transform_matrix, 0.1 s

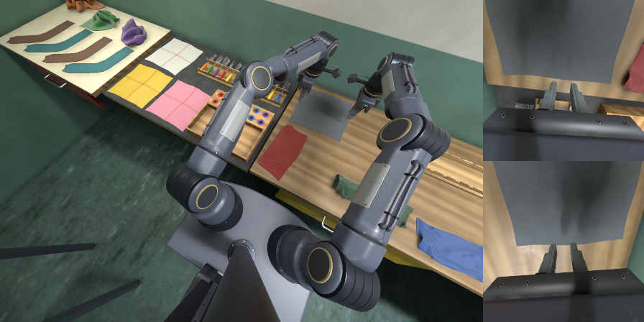R 684 -152 884, 0 0 -100, 100 5 0, 24. L 674 76 883, -1 0 -100, -100 -5 1, 24. Base. Head 30 66. Camera 26 29 1464, 35 20 -92, 50 -87 0
right matrix: -0.049 0.999 -0.004 0.684 0.999 0.049 -0.001 -0.152 -0.001 -0.004 -1.000 0.884; gripper: 0.024
left matrix: 0.046 -0.999 -0.006 0.674 -0.999 -0.046 -0.001 0.076 0.001 0.006 -1.000 0.883; gripper: 0.024
base: 0.000 0.000 0.000
head: 0.519 1.154

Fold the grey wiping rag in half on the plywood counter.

right matrix: -0.049 0.999 -0.004 0.688 0.999 0.049 -0.001 -0.154 0.000 -0.004 -1.000 0.874
left matrix: 0.046 -0.999 -0.006 0.678 -0.999 -0.046 -0.001 0.074 0.000 0.006 -1.000 0.874
